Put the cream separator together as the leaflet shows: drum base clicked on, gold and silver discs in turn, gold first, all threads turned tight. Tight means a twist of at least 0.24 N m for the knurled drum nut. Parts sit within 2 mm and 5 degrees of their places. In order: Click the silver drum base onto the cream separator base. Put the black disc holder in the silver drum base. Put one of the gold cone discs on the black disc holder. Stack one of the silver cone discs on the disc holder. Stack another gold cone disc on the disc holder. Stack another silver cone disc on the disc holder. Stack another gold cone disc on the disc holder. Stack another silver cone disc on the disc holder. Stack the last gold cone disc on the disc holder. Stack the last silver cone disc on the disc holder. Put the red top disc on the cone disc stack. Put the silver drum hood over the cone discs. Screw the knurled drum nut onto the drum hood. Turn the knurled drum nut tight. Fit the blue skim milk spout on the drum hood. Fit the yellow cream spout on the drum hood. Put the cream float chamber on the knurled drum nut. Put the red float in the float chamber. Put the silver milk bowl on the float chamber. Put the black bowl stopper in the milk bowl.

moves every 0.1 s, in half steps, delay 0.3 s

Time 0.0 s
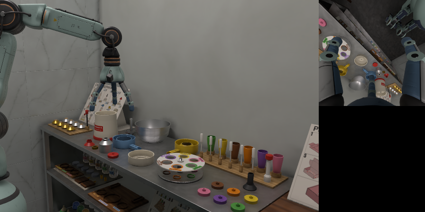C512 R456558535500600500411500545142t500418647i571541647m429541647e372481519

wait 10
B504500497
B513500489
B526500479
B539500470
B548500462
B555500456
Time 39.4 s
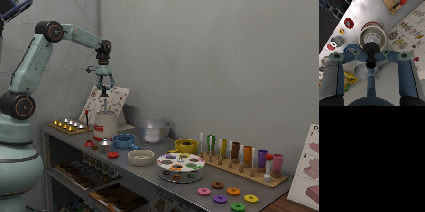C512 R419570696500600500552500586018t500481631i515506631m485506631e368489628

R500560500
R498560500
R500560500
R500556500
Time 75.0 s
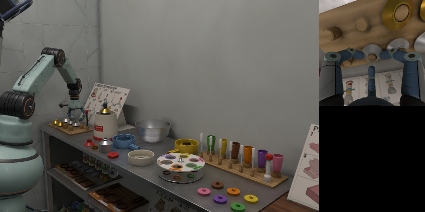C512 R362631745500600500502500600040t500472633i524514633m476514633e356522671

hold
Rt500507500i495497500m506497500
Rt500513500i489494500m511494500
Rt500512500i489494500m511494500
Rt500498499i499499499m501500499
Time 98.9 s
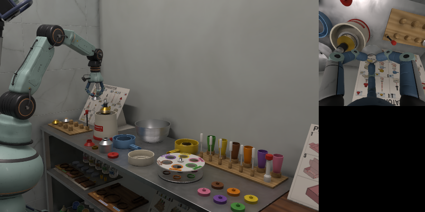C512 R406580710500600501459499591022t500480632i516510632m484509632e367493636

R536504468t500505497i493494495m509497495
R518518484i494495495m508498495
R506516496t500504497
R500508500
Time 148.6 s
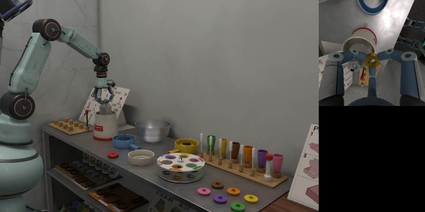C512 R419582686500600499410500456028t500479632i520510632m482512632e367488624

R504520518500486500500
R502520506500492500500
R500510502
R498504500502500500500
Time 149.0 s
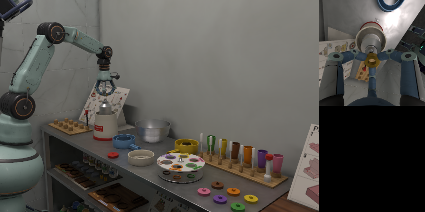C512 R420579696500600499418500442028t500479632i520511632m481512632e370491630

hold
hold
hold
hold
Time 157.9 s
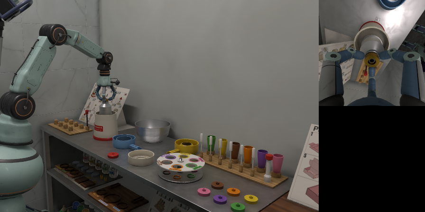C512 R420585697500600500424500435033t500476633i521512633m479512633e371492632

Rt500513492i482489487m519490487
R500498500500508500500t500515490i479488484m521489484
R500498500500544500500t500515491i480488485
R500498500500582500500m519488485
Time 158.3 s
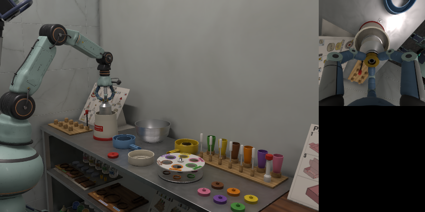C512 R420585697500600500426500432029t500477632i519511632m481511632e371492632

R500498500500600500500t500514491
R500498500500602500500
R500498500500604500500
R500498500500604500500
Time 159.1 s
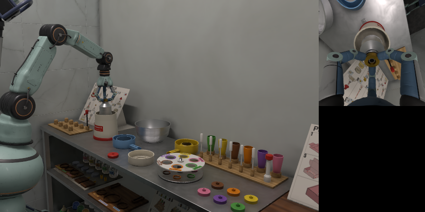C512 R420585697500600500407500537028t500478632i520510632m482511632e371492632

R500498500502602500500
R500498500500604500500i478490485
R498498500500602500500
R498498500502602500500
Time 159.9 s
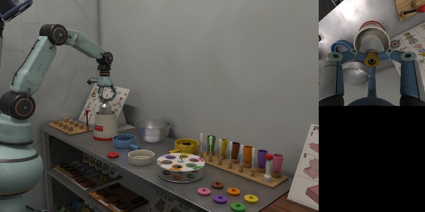C512 R420585697500600500545500589028t500478632i520510632m482511632e371492632

R500498502500602500500m518487485
R500498502500604498500
R500498502500604498500
R500498500500602500500
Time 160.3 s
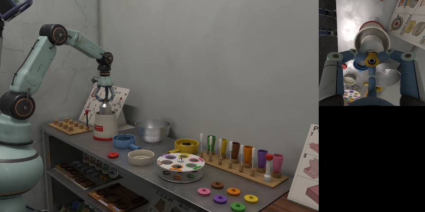C512 R420585697499600500592501540028t500478632i520510632m482511632e371492632

R500498500502602500500
R500498502500604500500
R500498502500604500500
R500498502500602498500
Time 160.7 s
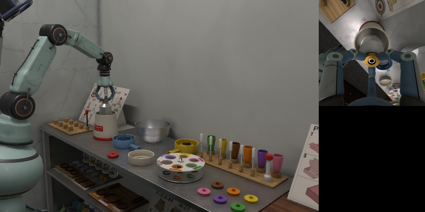C512 R420585697500600500593500463028t500478632i519510632m481511632e371492632

R500498500500602498500
R500498502500602500500
R500498502500604500500
R500498500500596500500
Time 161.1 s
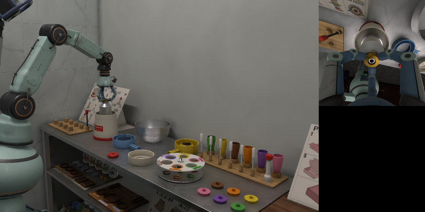C512 R420585697500600500531500405028t500478632i519510632m481511632e371492632

R500498500500558500500
R500498500500520500500
hold
hold
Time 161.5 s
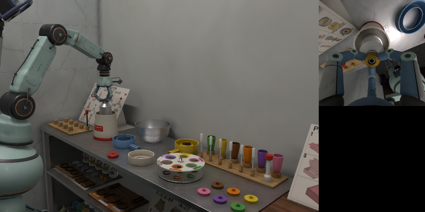C512 R420585697500600500460500408028t500478632i519510632m481511632e371492632

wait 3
R502496500
hold
hold
Rt500508495i488494493m510492493
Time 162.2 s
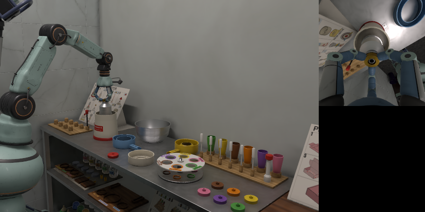C512 R420585697500600500456500410028t500478632i519510632m481511632e371492632

Rt500501500i499500500m501500500
Rt500498500i502501500m498501500
Rt500495500i504502500m497502500
hold
Rt500498500
hold
Rm499501500
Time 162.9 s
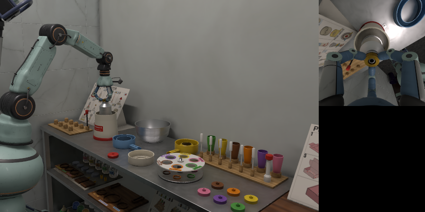C512 R420585697500600500456500410035t500474632i522512633m478513633e371492632

R498500500500476500500
R500500500500434500500i500501500
R500500500500406500500
R500500500500398500500
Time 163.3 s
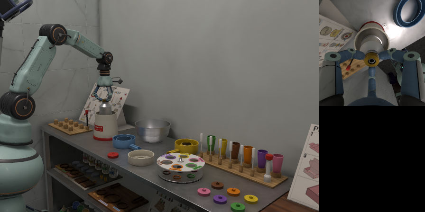C512 R420585697500600500459500409037t500473632i523513633m477513633e371492632

R500500500500398500500
R500500500500398500500
R500500500500398500500
R500500500500398500500
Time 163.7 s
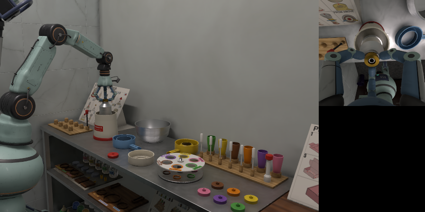C512 R420585697500600500536500407038t500473632i523514633m477514633e371492631

R500500500500398500500
R500500500500396500500
R500500500500398500500
R500500500498396500500
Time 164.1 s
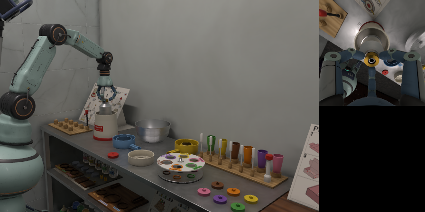C512 R420585697500600500587500451038t500473632i523514633m477514633e371492631

R500500500498396500500
R500500500500398500500
R500500500500400500500
R500500500500396500500
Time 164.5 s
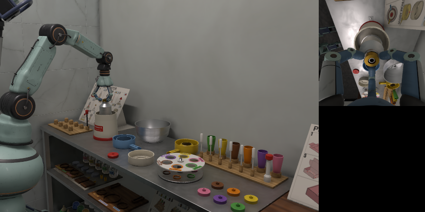C512 R420585697500600500593500537038t500473632i523514633m477514633e371492632

R500500500500396500500
R500500500500398500500
R500500500498396500500
R500500500498398500500
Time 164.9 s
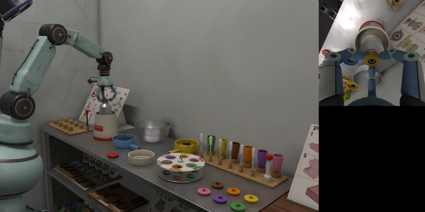C512 R420585697500600500540500592038t500473632i523514633m477514633e371492631

R500500500500398500500
R500500500500398500500
R500500500500398500500
R500500500500398500500
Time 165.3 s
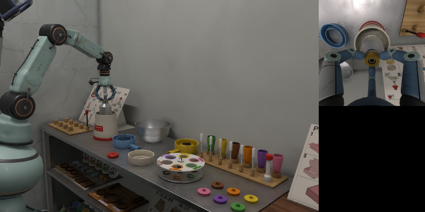C512 R420585697500600500464500593038t500473632i523514633m477514633e371492632

R500500500500398500500
R500500500500398500500
R500500500500396500500
R500500500500398500500
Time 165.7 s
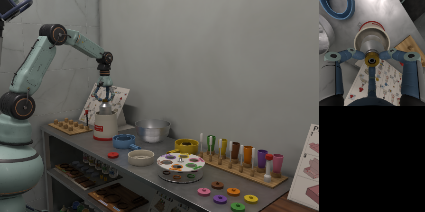C512 R420585697500600500408500540038t500473632i523514633m477514633e371492631

R500500500500398498500
R500500500500398498500
R500498500500422500500
R500498500500464500500
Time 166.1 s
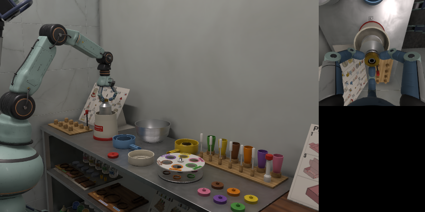C512 R420585697500600500407500463038t500473632i523514633m477514633e371492631

R500500500500490500500
hold
Rt500511500i491494500m509494500
Rt500504498i494496497m506496497
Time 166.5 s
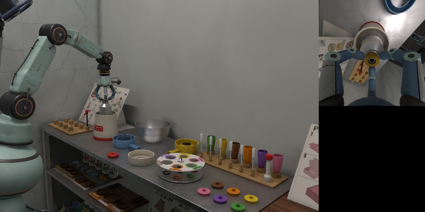C512 R420585697500600500426500433038t500473632i523514633m477514633e371492631

Rt500503500i497498500m503498500
Rt500503497i493496495m507496495
Rt500510494i485492490m515491490
Rt500516490i479488483m522487483
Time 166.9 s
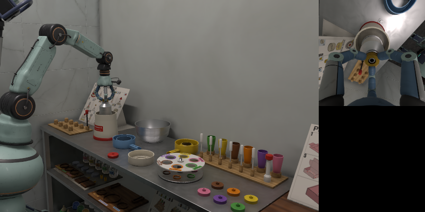C512 R420585697500600500426500432031t500477632i520511633m480512633e371492631

R500500500500524500500t500515491
R500498500500566500500
R500498500500594500500i480488485
R500498500500602500500
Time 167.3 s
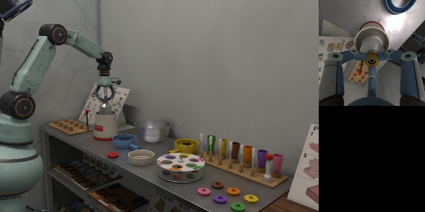C512 R420585697500600500422500438028t500478631i519511632m481511632e371492631

R500498500500604500500
R500498500500602500500
R500498500500602500500
R500498500500604502500
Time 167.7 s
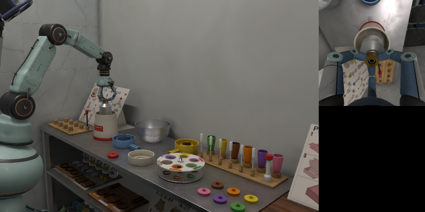C512 R420585697500600500400500508028t500478632i519511632m481511632e371492631

R500498500500602502500
R502498500500602500500
R500498500502602500500
R500500500502602500500
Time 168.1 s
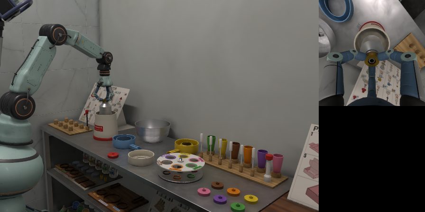C512 R420585697500600500435500576028t500478632i519511632m481511632e371492632

R502500500500602500500
R502498500500604500500
R500498500500602500500
R500500500500604500500
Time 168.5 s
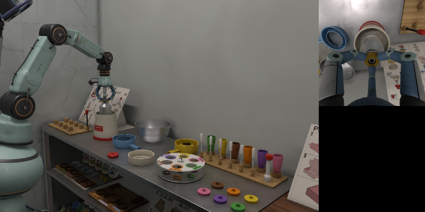C512 R420585697500600500508500600028t500478632i519511632m481511632e371492632

R502500500502604500500
R502500500502602500500
R502500500500602500500
R500500500500602500500
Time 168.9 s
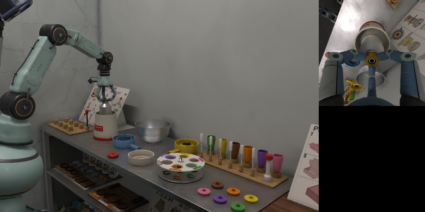C512 R420585697500600500576500565028t500478632i519511632m481511632e371492632

R500500500500604498500
R502500500500602498500
R502500500500604500500m520487484
R500500500500604500500
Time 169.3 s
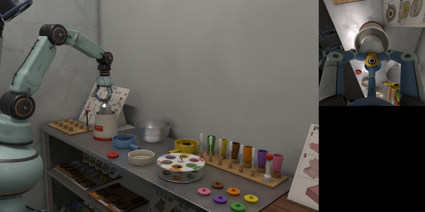C512 R420585697500600500600500492028t500478632i519511632m481511632e371492632

R500500500500604500500
R500500500500602500500
R500500500500602498500
R500500500500602498500
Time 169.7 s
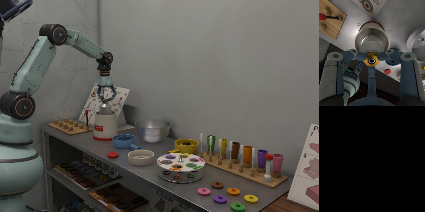C512 R420585697500600500564500423028t500478632i519511632m481511632e371492632

R500500500500604500500
R500500500500604500500
R500500500500578500500
R500498500500538500500
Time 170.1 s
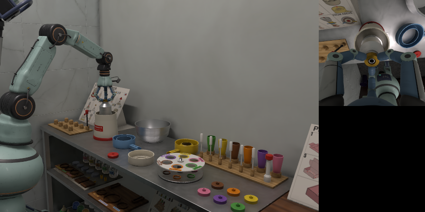C512 R420585697500600500491500400028t500478632i519511632m481511632e371492632

hold
hold
Rt500511493i484491489m516490488
Rt500504498i494497497m506496497
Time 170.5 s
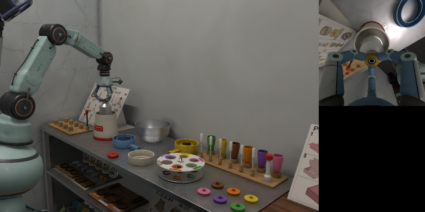C512 R420585697500600500456500410028t500478632i519511632m481511632e371492631

Rt500499500i501500500m499500500
Rt500497500i503501500m497502500
R500500500t500496500i503502500m497502500
hold
Ri502501500
hold
R500500500500492500500
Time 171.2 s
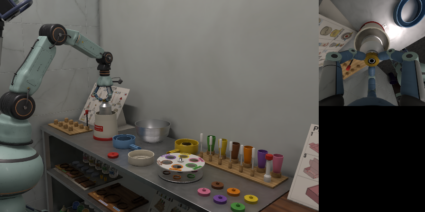C512 R420585697500600500457500410035t500474632i522512632m478513633e371492631

R500500500500456500500
R500500500500416500500
R500500500500398500500t500500501
R500500500500396500500
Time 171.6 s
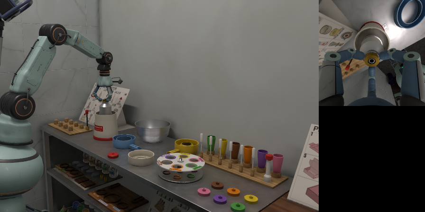C512 R420585697500600500470500405037t500473632i523513633m477513633e371492631

R500500500500396500500
R500500500500396500500
R500500500500396500500
R500500500500394500500
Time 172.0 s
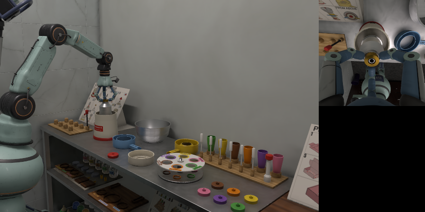C512 R420585697500600500546500411037t500473633i523513633m477513633e371492631

R500500500498396500500
R500500500498396500500
R500500500500396500500
R500500500500394500500
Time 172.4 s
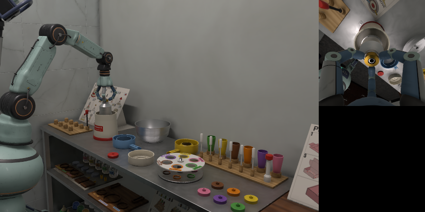C512 R420585697500600500593500462037t500473633i523513633m477513633e371492631

R500500500500396500500
R500500500500396500500
R500500500500396500500
R500500500500396500500
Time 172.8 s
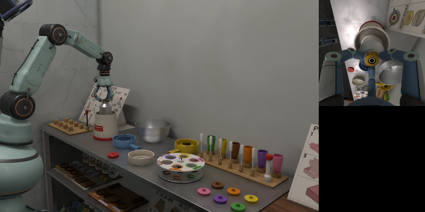C512 R420585697500600500587500549037t500473633i523513633m477513633e371492632

R500500500498396500500
R500500500498402500500
R500500500500440500500
R500500500500480500500
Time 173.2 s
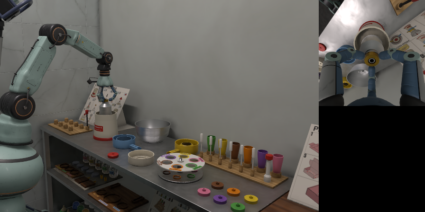C512 R420585697500600500526500597037t500473633i523513633m477513633e371492632

hold
R500500500500500500500t500506500i495497500m505497500
Rt500503499i497498499m503498499
Rt500509495i488493493m512493493
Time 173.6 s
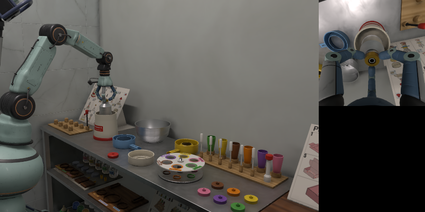C512 R420585697500600500499500600037t500473633i523513633m477513633e371492632

Rt500503498i494497497m506497497
Rt500511494i484491490m516491490
Rt500517489i476487481m524487481
R500498500500506500500t500519487i474486478m526485478
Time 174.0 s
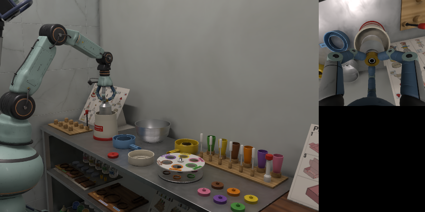C512 R420585697500600500499500600029t500477632i520511632m480511632e371492632

R500498500500542500500
R500498500500582500500
R500498500500598500500
R500498500502600500500
R500498500502600500500
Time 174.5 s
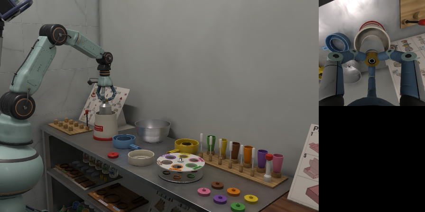C512 R420585697500600500521500598028t500478632i520511632m481511632e371492632

R502498500500600500500
R502498500500600500500
R500498500500602500500
R500498500500602500500
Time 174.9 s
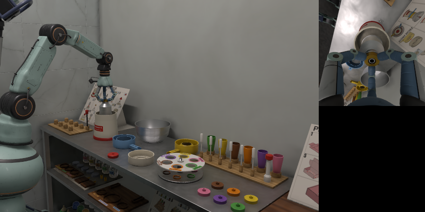C512 R420585697500600500583500556028t500478632i520511632m481511632e371492632

R502498500500602498500
R502498500500600498500
R502498502502598500500
R502498502502582500500
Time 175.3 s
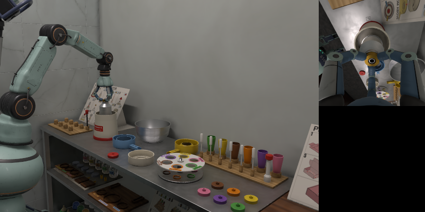C512 R420585697499600500598501482028t500478632i520511632m481511632e371492632

R502498502500566498500i471492478m521481479
R502498502500558498500
R502498502500552500500
R504498502500534500500i469494477m519478479
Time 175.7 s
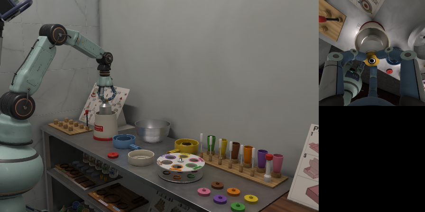C512 R420585697500600500567501425028t500478632i522506632m485514632e371492632

hold
Ri469497477m518475478
hold
R502498500500506500500i468498477m517474477
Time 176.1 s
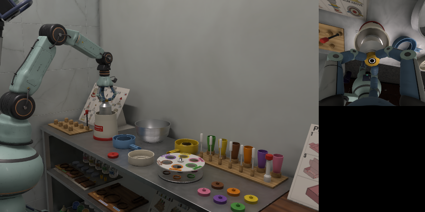C512 R420585697500600500542500409029t500478632i523504632m486517632e371492632

R502498500500522500500
R502498500500536500500i468499477m517472477
R502498500500528500500
Ri468502478m516470476
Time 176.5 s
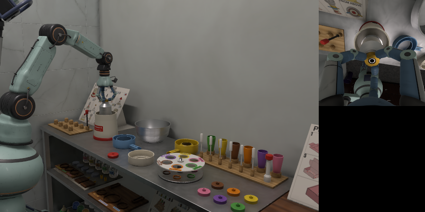C512 R420585697500600500537500407029t500478632i522503632m486517632e371492632

hold
Ri468504478m515468475
Rt500516490i472504483m515469479
Rt500508498i475506490m511473488
